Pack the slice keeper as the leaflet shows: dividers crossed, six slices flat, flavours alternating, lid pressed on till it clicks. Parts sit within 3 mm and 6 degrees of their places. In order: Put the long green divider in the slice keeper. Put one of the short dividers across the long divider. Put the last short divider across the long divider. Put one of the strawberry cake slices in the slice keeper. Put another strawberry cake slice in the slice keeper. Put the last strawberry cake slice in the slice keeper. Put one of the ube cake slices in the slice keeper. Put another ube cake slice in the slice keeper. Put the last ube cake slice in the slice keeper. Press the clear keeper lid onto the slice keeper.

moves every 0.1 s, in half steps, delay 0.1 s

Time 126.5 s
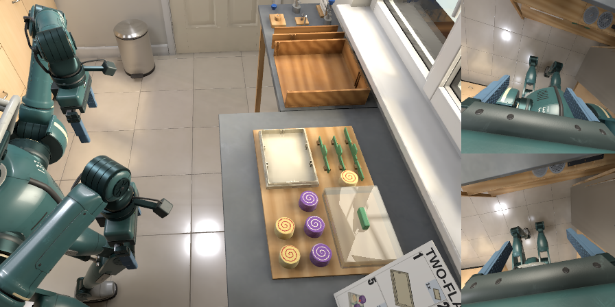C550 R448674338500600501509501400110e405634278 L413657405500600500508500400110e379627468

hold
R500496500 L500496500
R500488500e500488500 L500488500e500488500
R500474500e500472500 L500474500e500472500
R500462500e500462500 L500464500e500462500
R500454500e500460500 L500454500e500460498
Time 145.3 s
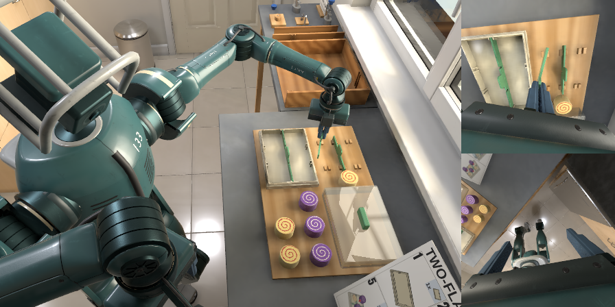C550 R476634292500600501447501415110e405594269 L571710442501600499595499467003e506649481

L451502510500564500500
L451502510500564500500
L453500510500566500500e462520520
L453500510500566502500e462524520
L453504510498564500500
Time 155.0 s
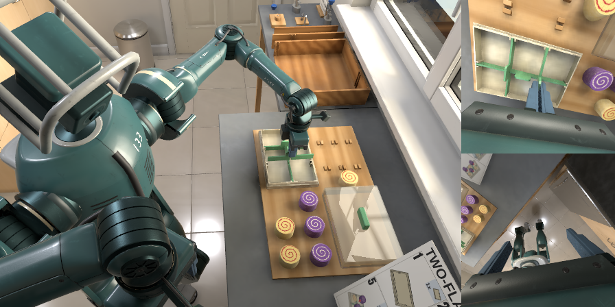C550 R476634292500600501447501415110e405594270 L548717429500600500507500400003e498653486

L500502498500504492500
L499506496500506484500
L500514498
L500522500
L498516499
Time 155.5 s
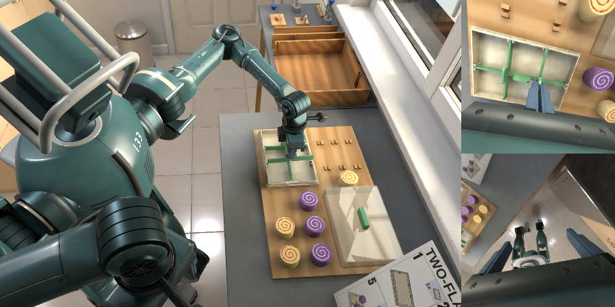C550 R476634292500600501447501415110e405594270 L548719429508600500505499400003e496653487

L496506499
L498508500500500508500
L502514501499500515500
L504518501499500513500
L502520501
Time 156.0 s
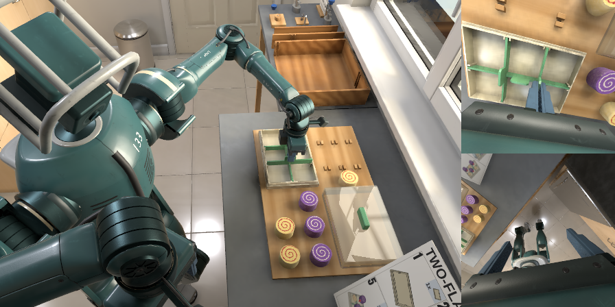C550 R476634292500600501447501415110e405594270 L548722429500600499505499400003e498653486

L500518500
L500514500501500498500
hold
L500506502
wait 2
L500506502500500502510
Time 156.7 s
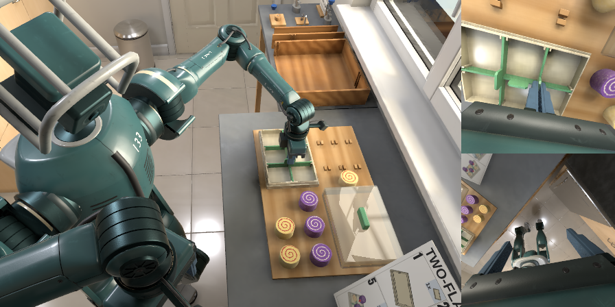C550 R476634292500600501447501415110e405594269 L548725429500600499505499400003e500652485

hold
hold
hold
L501484498
L503456497
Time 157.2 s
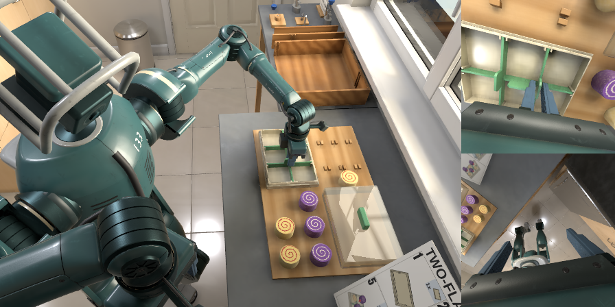C550 R476634292500600501447501415110e405594270 L548726429500600500505500400013e500652485

L522444490500490500500
L551454481500472500500
L576472473500456500540
L587488468500444500540
L590498465500438500540e563478437
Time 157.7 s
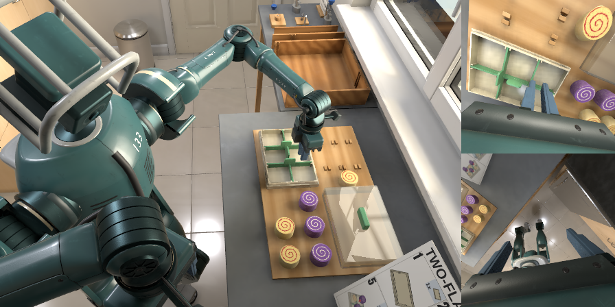C550 R476634292500600501447501415110e405594270 L558715425500600499524499403016e507650480

L590500465500438498540e561476431
L593498467501438498538e558484426
L593498467501436498500
L580506472500444498500
L561516479500458498500
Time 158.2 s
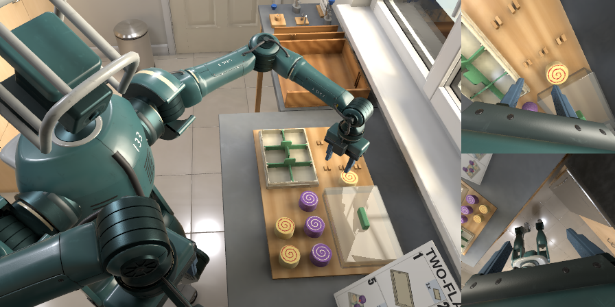C550 R476634292500600501447501415110e405593270 L581715417499600499570500429057e524645460

L538518487500474498500
L517514496
L504510501
hold
hold
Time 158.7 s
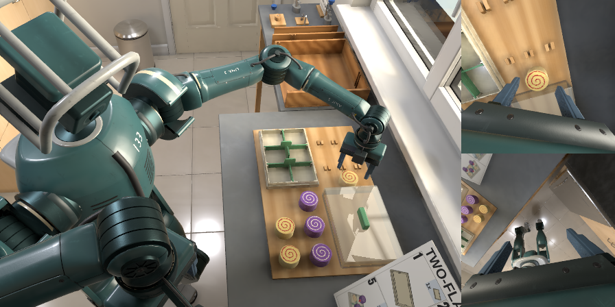C550 R476634292500600501447501415110e405594269 L592718412500600498587499451072e529647451

L500500500500498500500
hold
hold
L498524500502496500500
L496546499502492501500
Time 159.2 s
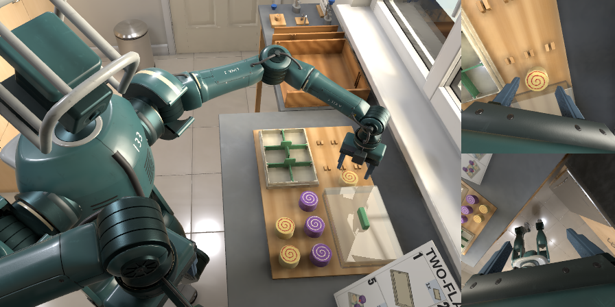C550 R476634292500600501447501415110e405594269 L592719412500600498588499452072e529647451

L496544499500494502500
L500526500
L500512500
hold
hold
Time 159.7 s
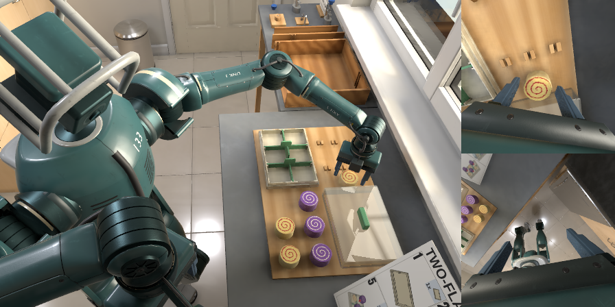C550 R476634292500600501447501415110e405594269 L592727412499600499589500455072e529651449

L500500500500500500472
hold
hold
hold
hold
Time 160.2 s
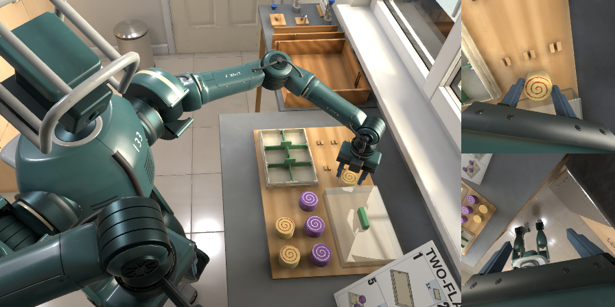C550 R476634292500600501447501415110e405594269 L592727412499600499589500455053e529651449

hold
hold
hold
L500476500
L499450502
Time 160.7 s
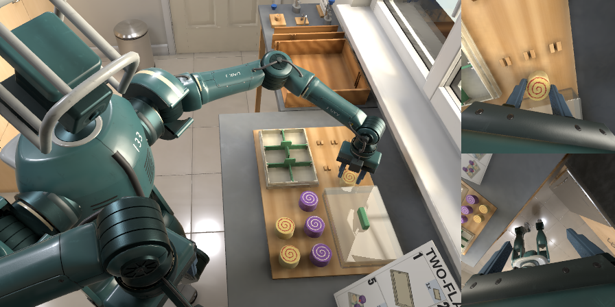C550 R476634292500600501447501415110e405594269 L592727412499600499589500455045e529651449

L491428506
L479422515500502500500
L455444536500514500500e466476562
L435476553500526500500e454494579
L425496562500536502500e443508584
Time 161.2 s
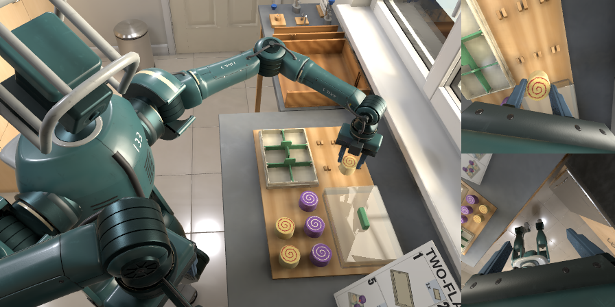C550 R476634292500600501447501415110e405594269 L586710416500600499587499451045e524644459

L423500562499542502500
L420502561499544502500
L421502563500544502500
L423502562500544500500
L423502562500546500500
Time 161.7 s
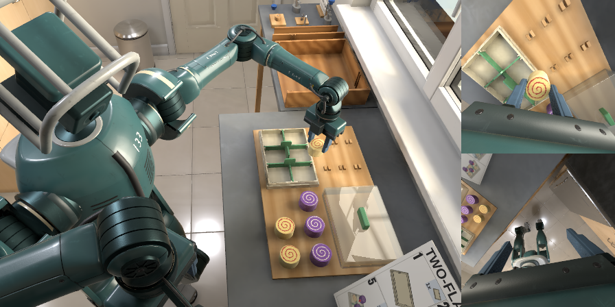C550 R476634292500600501447501415110e405594269 L565710434500600499563499422045e506649481

L423502562500546502500
L423502562500544502500e411538540
L425506562499544502500e409542533
L429516557499542502500
L450532539500534500500
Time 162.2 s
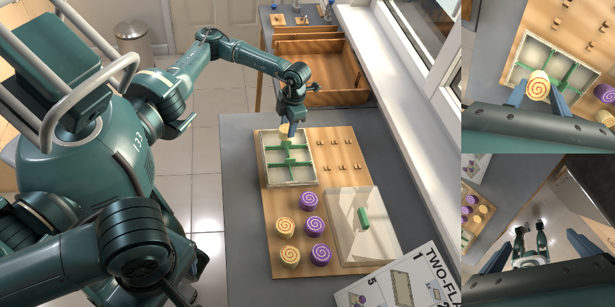C550 R476634292500600501447501415110e405594269 L546710449501600499528499404045e481660493

L474542521500524500500
L492532508500514502500
L499516502
hold
hold
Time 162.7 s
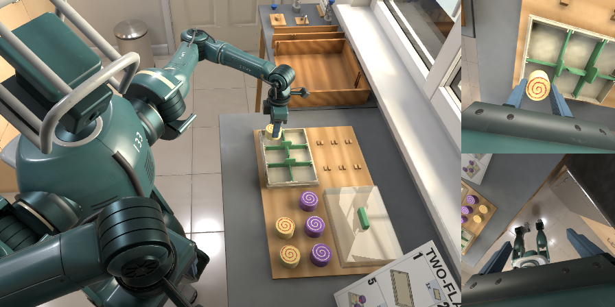C550 R476634292500600501447501415110e405594270 L537718457500600499504499400045e472661495

hold
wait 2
L502522500
L504542501501498498500e502502500
L502538501e500504500
L502522500500500500517e504502499
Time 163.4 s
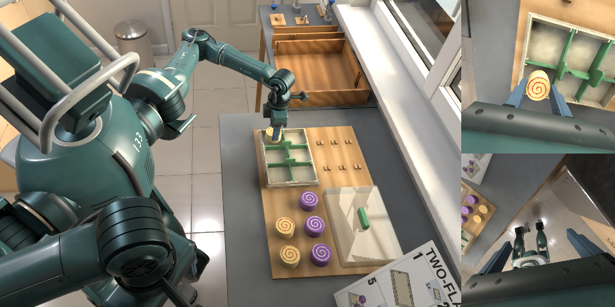C550 R476634292500600501447501415110e405594270 L537723457500600500505500400045e472661495

L500510500
hold
hold
hold
hold
L501472494
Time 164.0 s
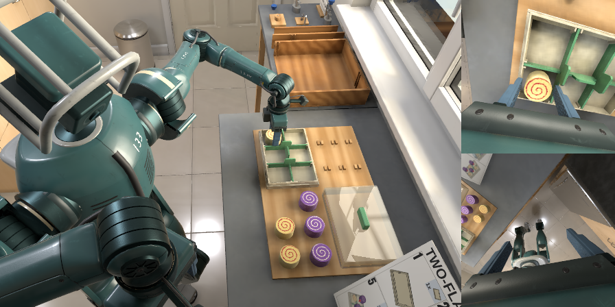C550 R476634292500600501447501415110e405594270 L537726457500600500505500400062e473661495

L500446484
L501450452
L501468421500500500510e549494488
L503484404
L502494401
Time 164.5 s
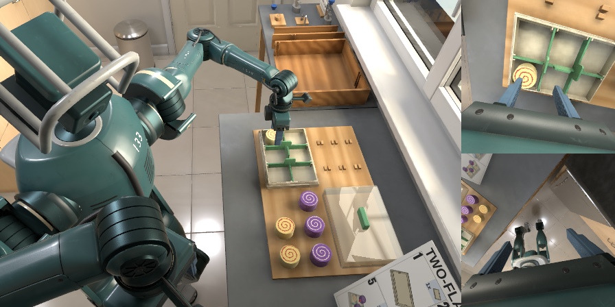C550 R476634292500600501447501415110e405594270 L537716447500600500505500400062e478660494

L502498399
L502498399
L502498399
L502498399500498500500
L504498398
